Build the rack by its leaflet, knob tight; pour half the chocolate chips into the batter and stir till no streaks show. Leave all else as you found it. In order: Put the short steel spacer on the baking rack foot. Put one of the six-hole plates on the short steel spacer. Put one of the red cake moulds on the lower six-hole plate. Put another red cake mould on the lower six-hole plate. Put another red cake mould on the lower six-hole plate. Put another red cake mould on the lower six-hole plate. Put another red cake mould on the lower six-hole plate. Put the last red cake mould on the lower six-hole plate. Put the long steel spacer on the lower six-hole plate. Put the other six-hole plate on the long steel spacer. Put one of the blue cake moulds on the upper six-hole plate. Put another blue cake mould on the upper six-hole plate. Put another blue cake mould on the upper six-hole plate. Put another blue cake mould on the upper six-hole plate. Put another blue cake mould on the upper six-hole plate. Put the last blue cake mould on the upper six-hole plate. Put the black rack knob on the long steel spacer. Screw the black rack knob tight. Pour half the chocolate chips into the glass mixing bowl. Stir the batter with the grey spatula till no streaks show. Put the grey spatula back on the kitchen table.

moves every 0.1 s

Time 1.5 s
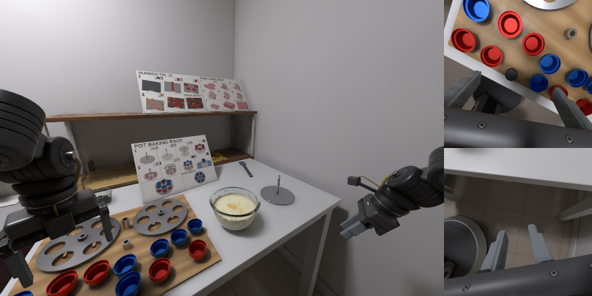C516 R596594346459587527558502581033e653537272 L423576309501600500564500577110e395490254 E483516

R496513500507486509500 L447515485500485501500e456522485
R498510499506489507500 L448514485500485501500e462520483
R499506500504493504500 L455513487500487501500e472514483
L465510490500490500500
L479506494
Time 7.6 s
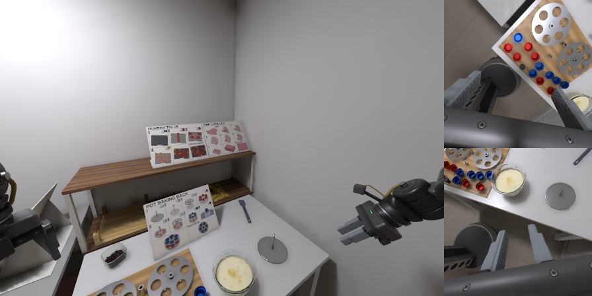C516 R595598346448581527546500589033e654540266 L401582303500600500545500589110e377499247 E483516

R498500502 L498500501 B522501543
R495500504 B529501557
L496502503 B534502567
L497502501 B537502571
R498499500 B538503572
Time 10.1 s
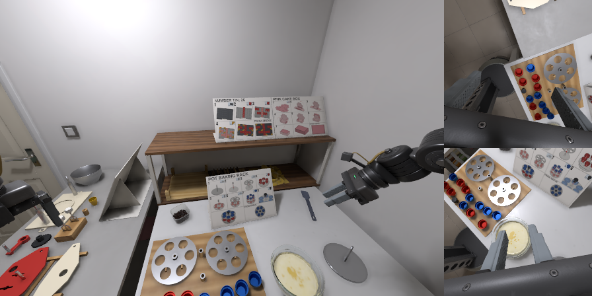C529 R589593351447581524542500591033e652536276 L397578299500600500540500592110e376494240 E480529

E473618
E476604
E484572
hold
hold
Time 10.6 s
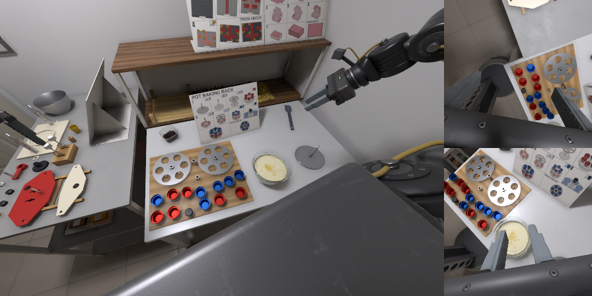C554 R577584364445581519533500595033e647527296 L391569293500600500531500595110e375486232 E474554

hold
hold
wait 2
R491507498
R480516495500499501500
R467528493
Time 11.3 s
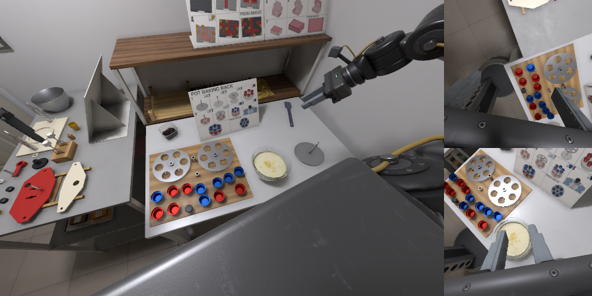C554 R573587364445581519532500595033e646529298 L390569293500600500531500595110e375486233 E474554

R459535492501498501500
R454539490
R453539490500498501500
R453538490500499502500
R454538490501499502500
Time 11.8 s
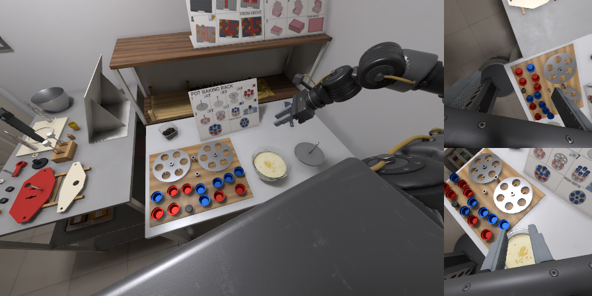C554 R552605360443580517530500596033e642544312 L390569293500600500531500595110e375486232 E474554

R454539489501498501500
R454539489501498501500
R453540489500498501500
R453539490500499501500
R453538490500499501500
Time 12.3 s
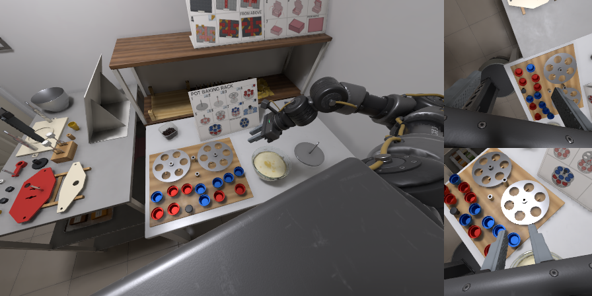C554 R529624354441579516527500596033e630570327 L390569293500600500531500595110e375486232 E474554

R454539490501498501500
R454539489501498501500
R453539489
R454538489500499501500e461543506
R454539490500498501500e461542501
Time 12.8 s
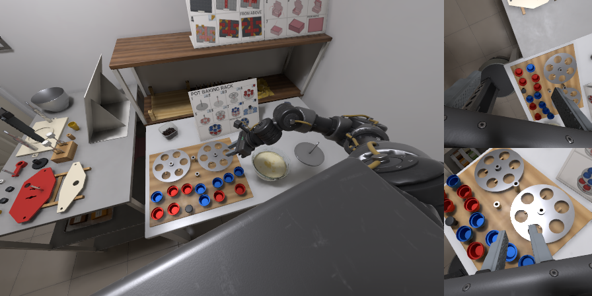C554 R507643349439578515524500597033e611594333 L390569293500600500531500595110e375486232 E474554

R454539490501498502500e462540497
R453539489
R454540489501499501500
R454539490500499501500
R454539491500499502500
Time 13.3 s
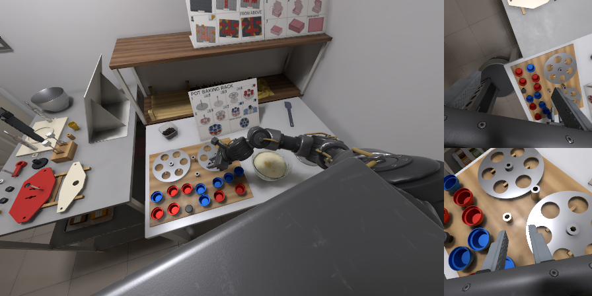C554 R484662344437576514521500598033e591612330 L390569293500600500531500595110e375485232 E474554

R456538490501499502500
R468533493501499501500
R480526496
R492515500
R497506500
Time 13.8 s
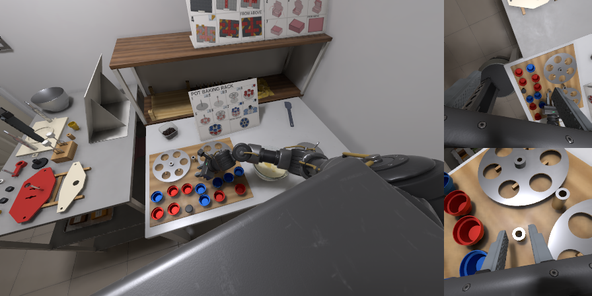C554 R470677341436576513520500598033e579622324 L391569293500600500531500595110e376485232 E474554

hold
hold
hold
R499507500
R498514501
R498519500500499500500
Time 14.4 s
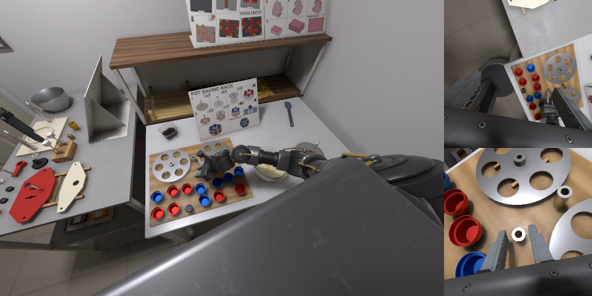C554 R469679341436575513520500598033e578623323 L390569293500600500531500595110e376486232 E474554

R499517501
R500511500
hold
hold
hold
R500500500500500500468
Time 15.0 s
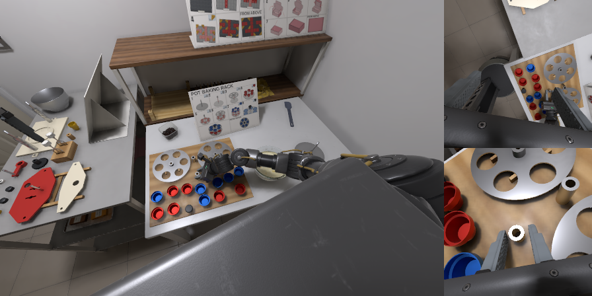C554 R469684341436575513519500598033e577624322 L390569293500600500531500595110e375486232 E474554

hold
hold
hold
R500493500
R500482500
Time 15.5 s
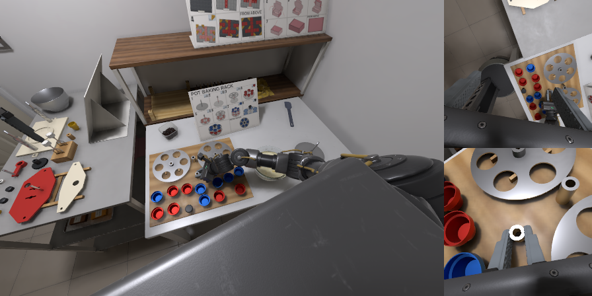C554 R469683341436575513519500598020e577624322 L390569293500600500531500595110e376485232 E474554

R500465501
R500448500e503482520
R506436502e506475527
R516432504500501500500e510469530
R533442508500507500500e524470523
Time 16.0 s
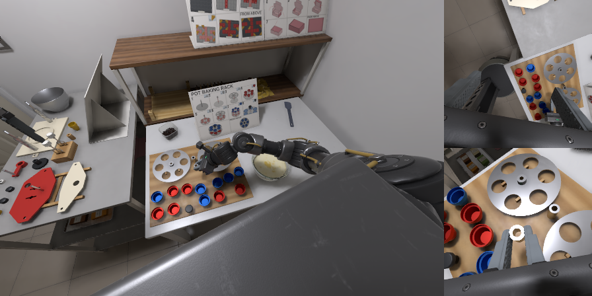C554 R472660342435575514520500598020e580616331 L391569293500600500531500595110e376486232 E474554

R551457513500516500500
R565476516499523500500
R572490517499524500500
R575498518500524500500
R575500518500523500500
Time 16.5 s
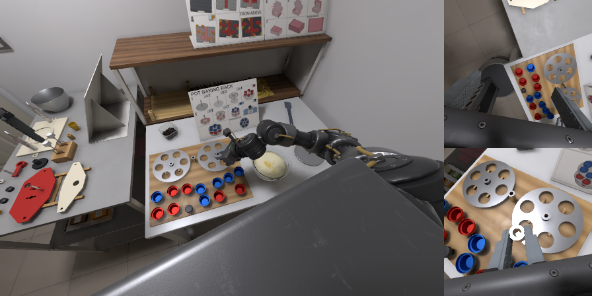C554 R501648349443575533551500586020e604604329 L390569293500600500531500595110e375486232 E474554

R574500518500523500500
R574500517500522500500
R575501517501522500500
R575500517501522500500
R575500516500522500500
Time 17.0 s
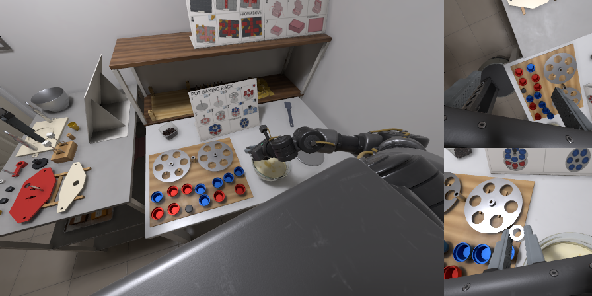C554 R537648358459575552579500561020e631587315 L390569293500600500531500595110e375486232 E474554

R575499516500523500500
R575500516500523500500
R575500517501523499500
R576500517501522499500
R575500515500522500500
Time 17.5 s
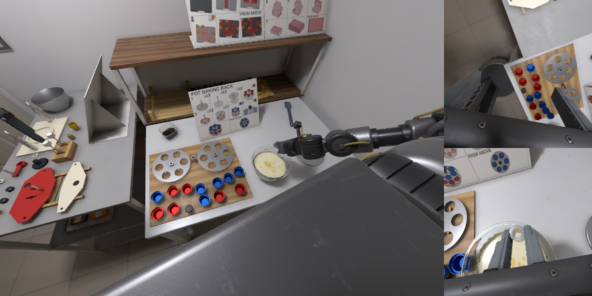C554 R573648366481575563596500528020e642559312 L390569293500600500531500595110e375486232 E474554

R576500515500522500500
R575500515500522500500
R576500514500523499500
R576500514500523499500e497476502
R574502513500523499500
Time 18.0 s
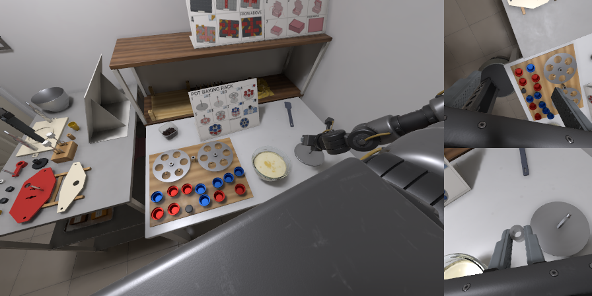C554 R610648373505575566600501491020e640540316 L390569293500600500531500595110e375486232 E474554

R571507512500522499500
R556514509500518500500
R533521505
R512520501
R502512499
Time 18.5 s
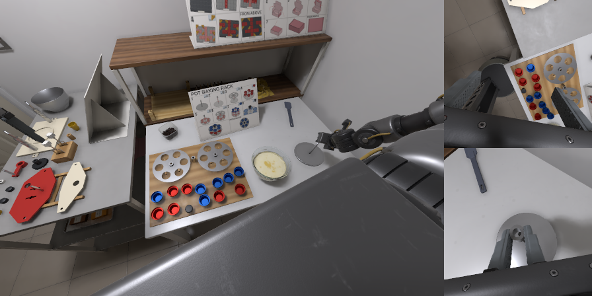C554 R632655377520575563595501469020e641544314 L390569293500600500531500595110e375486232 E474554

R499503500500500499500
hold
hold
R500491500
R500485500
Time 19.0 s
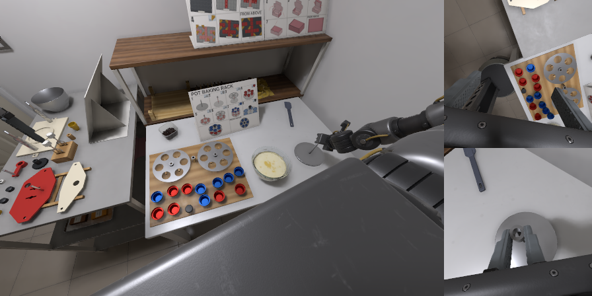C554 R632655378521575563595500468020e641544314 L390569293500600500531500595110e375486232 E474554

R501486503
R501496505
R501507505
R501514502
R500512500
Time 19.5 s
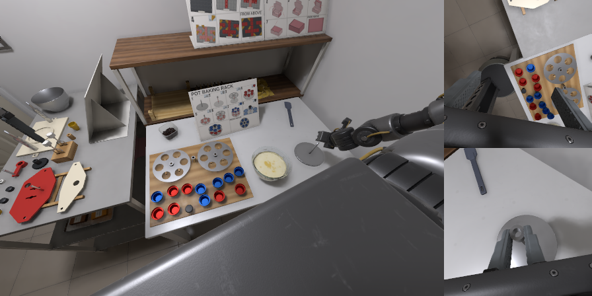C554 R633654379521575562595500468020e641544314 L391569293500600500531500595110e375486232 E474554

R500505500
hold
hold
hold
hold
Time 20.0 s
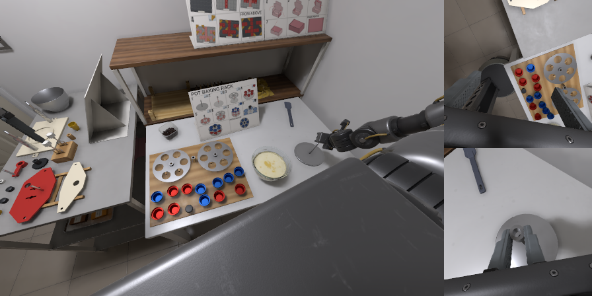C554 R633655379521575563595500469020e642546314 L391569293500600500531500595110e376486232 E474554

R500506500
R500512500
R500516500
R500517500
R500522500
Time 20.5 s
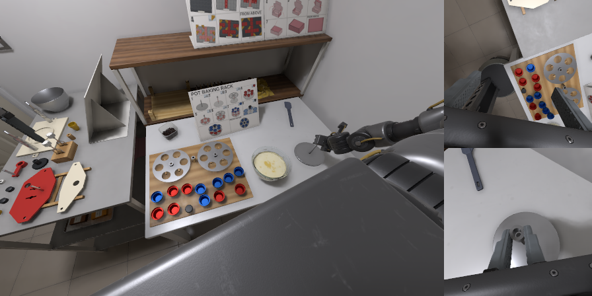C554 R633661379521575563595500468020e642552313 L390569293500600500531500595110e375486232 E474554

R499528500
R499533500
R500534500
R500534500
R499533500
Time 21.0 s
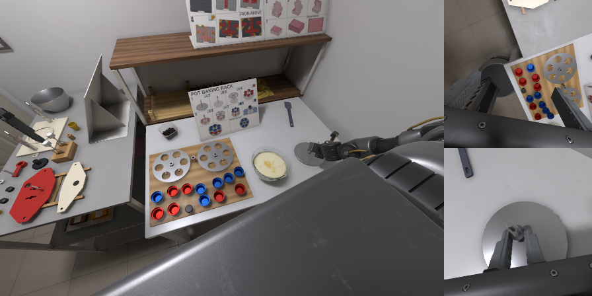C554 R633676379521575563595500469020e642569308 L390569293500600500531500595110e375486232 E474554

R499527500
R499518500
R500509500
hold
hold
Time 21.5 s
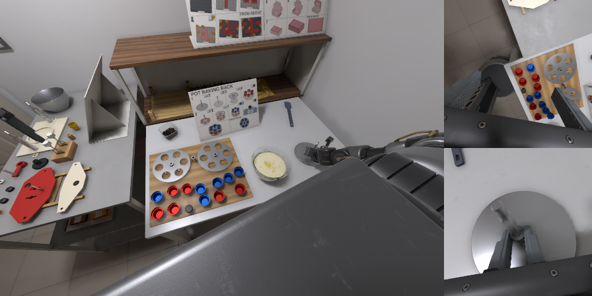C554 R633684379521575563595500469020e640578306 L390569293500600500531500595110e375486233 E474554

hold
hold
R500501500500500501523
hold
hold
hold
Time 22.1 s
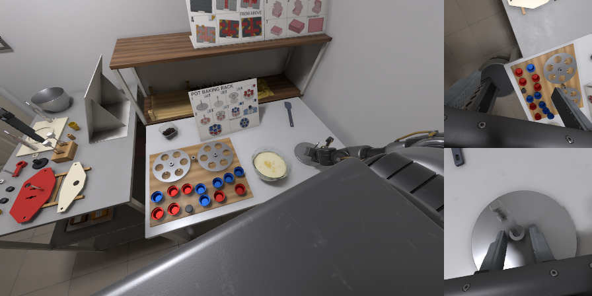C554 R633685379520575563595500468042e640578306 L390569293500600500531500595110e375486232 E474554

hold
hold
R500493500
R500481500
R500465501
R500450500
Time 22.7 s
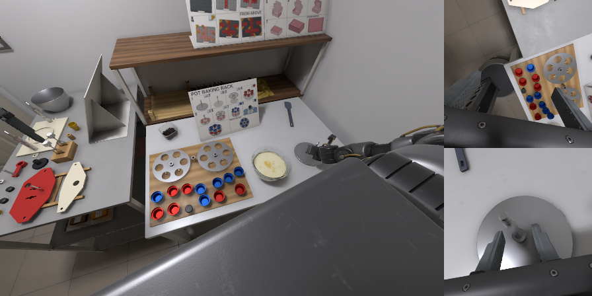C554 R633678379520575563595501468043e642571308 L390569293500600500531500595110e375486232 E474554

R495443500499499499500
R486442500499497499500
R471452500498492500500
R455467499497487500500
R442479499497483500500
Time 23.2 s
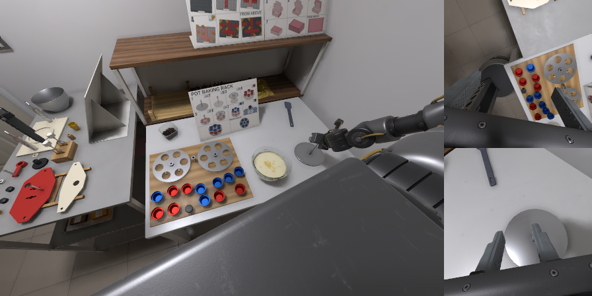C554 R623654379515576563597499477043e641546314 L391569293500600500531500595110e376486233 E474554

R436485499497481500500
R436487498496481500500
R436488498496481501500
R435489498496481501500
R435492498496481500500
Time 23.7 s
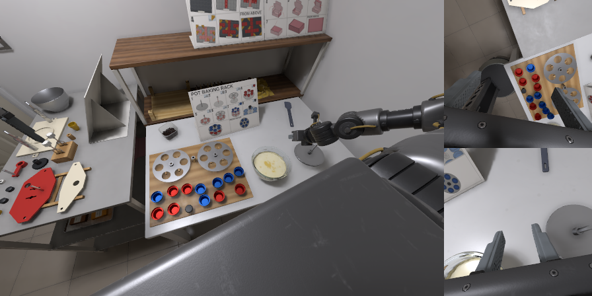C554 R592648378495580560600499509043e641551314 L390569293500600500531500595110e375486232 E474554

R435495498496481500500
R435498498496481500500
R435502497496481500500
R435506497497481499500
R436509497497481498500
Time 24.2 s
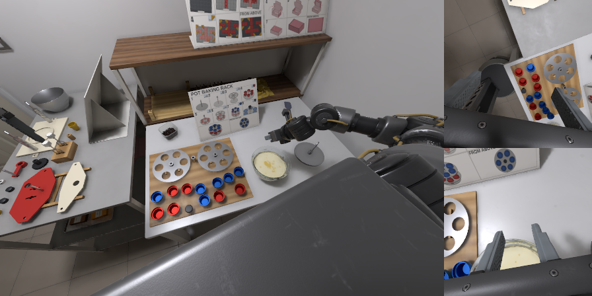C554 R560647377478583551592500540043e633579317 L390569293500600500531500595110e375486232 E474554

R436513497497481498500
R438516497497482498500
R439520496497483498500
R440522496498483498500
R441524496498483497500
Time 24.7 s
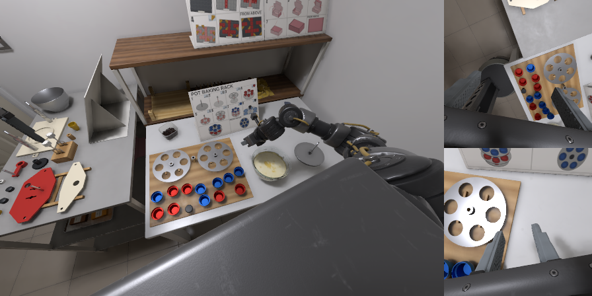C554 R530656375468586539576499565043e611600328 L390569293500600500531500595110e375486232 E474554

R441525496498482497500
R442525496497483498500
R442526496497483498500
R443526496497483498500
R451524497498485498500
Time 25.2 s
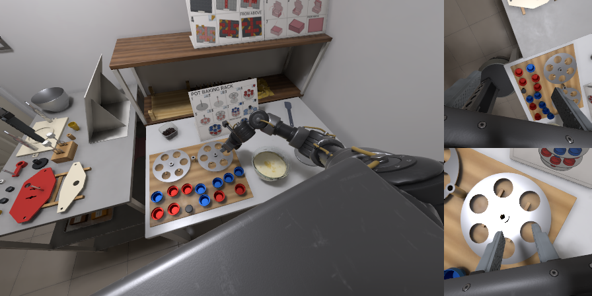C554 R502668373462589524553500585043e586610334 L390569293500600500531500595110e375486232 E474554

R465522497499490499500
R481516498500494500500
R494509499500498500500
R500502500
hold
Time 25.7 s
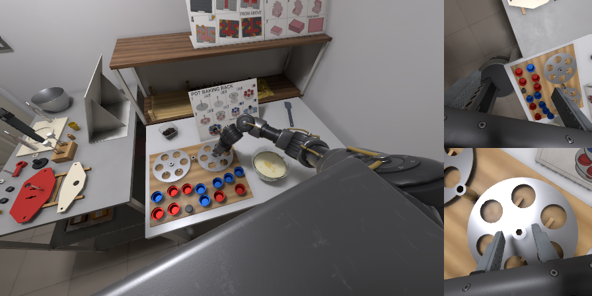C554 R492675372461590519544500590043e577613335 L390569293500600500531500595110e375486232 E474554

hold
R500508500
R499515500
R499520500
R499517501
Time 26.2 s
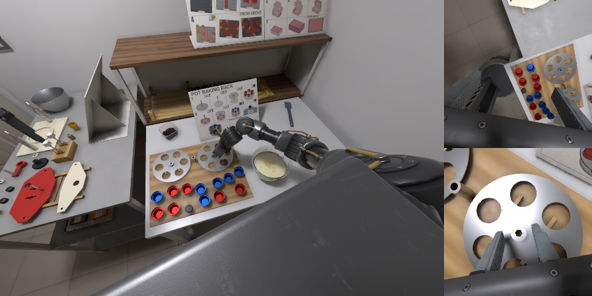C554 R492680372461590519545500590043e576614334 L390569293500600500531500595110e375486232 E474554

R500512500
hold
hold
hold
hold
R501500500500500500460
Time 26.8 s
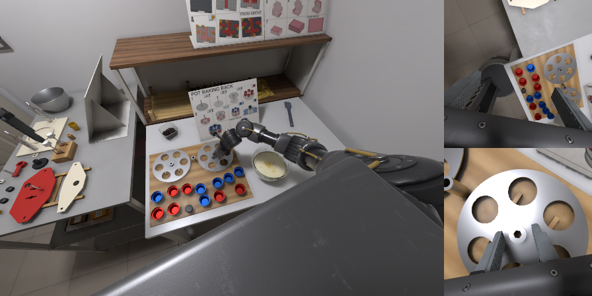C554 R492683373461590519545500590043e576615333 L390569293500600500531500595110e375486232 E474554

R501500500500500500460
R500500500500500500460
R500499500500500500472
hold
hold
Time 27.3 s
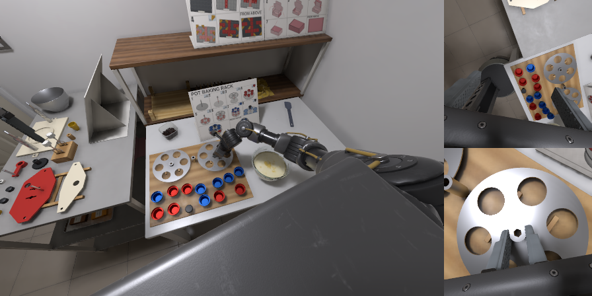C554 R492683372461590519545500589023e576615332 L391569293500600500531500595110e375486232 E474554

R500493500
R500482500
R506470505501502500500
R520464511500504500500
R535464518500507500500
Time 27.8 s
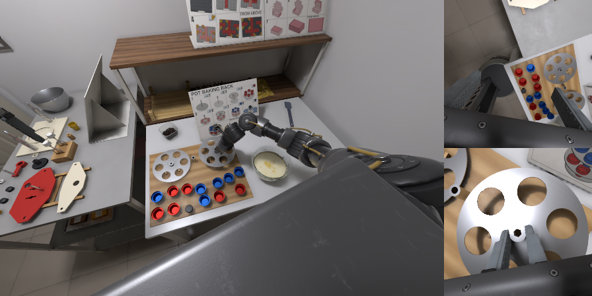C554 R497672375462590521548500588023e579612335 L391569293500600500531500595110e376486232 E474554

R545469523500510500500
R549474525500511500500
R551476527500511500500
R551476527500511500500
R551476526500511500500
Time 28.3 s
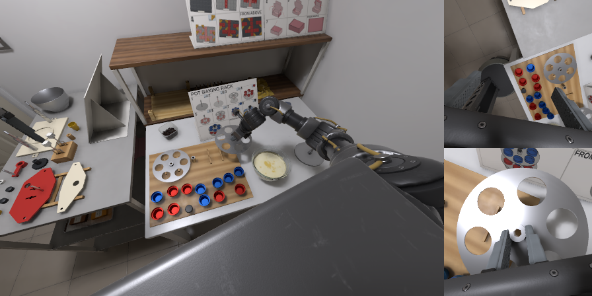C554 R520660387466590527563500578023e594603337 L390569293500600500531500595110e375486232 E474554

R551476526500512500500
R552477524500512500500
R554478522501512500500
R556481519501512500500
R557484515500512500500
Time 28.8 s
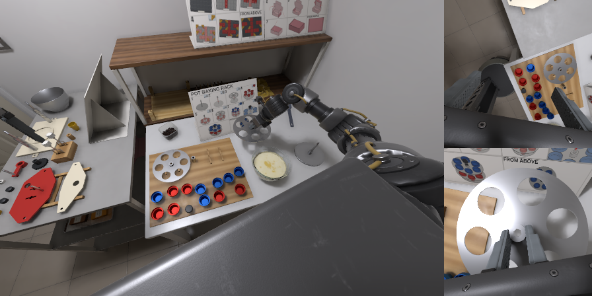C554 R546650398472590534577500564023e609593335 L390569293500600500531500595110e375486232 E474554

R560486511500513500500
R560488505500513500500e535476484
R561492500500513500500e536475480
R561495496500513499500e536474477
R561498491501513499500
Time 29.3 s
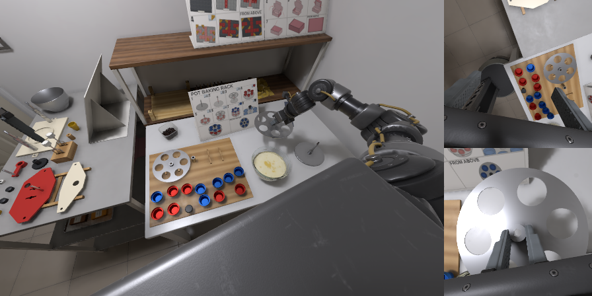C554 R575646400480590538589500546023e625581327 L390569293500600500531500595110e375486232 E474554

R561502487501514500500
R559504483500513500500
R559507480500513500500
R556508477500512500500
R555509476500512500500
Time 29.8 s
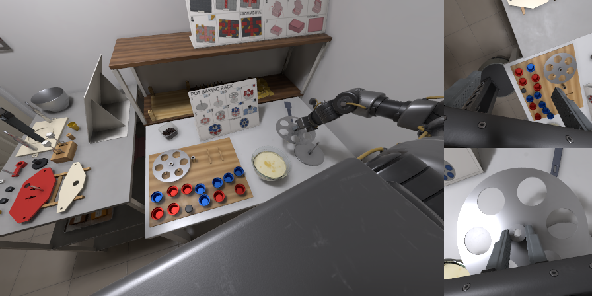C554 R604649391489590542597500525023e640562315 L390569293500600500531500595110e375486232 E474554

R555508476500511499500
R555508476500511499500
R555509476500512500500
R548509479500511500500
R537510484500508500500
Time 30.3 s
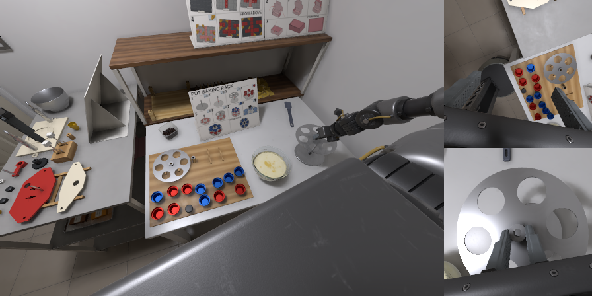C554 R629654381497590543600500507023e640540315 L390569293500600500531500595110e375486232 E474554

R522508490
hold
hold
hold
R499498500501501500500
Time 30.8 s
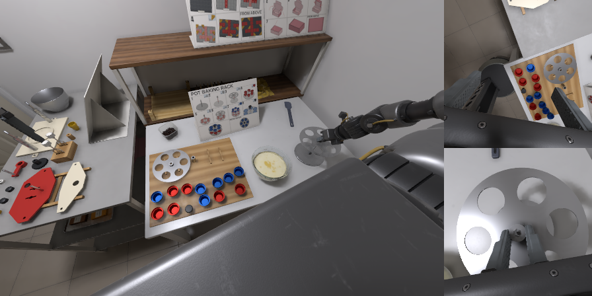C554 R633656379498590543600500505023e640540315 L390569293500600500531500595110e375486232 E474554

hold
hold
R500499500500496500500
R500499500500491500500
R500500499500487500500
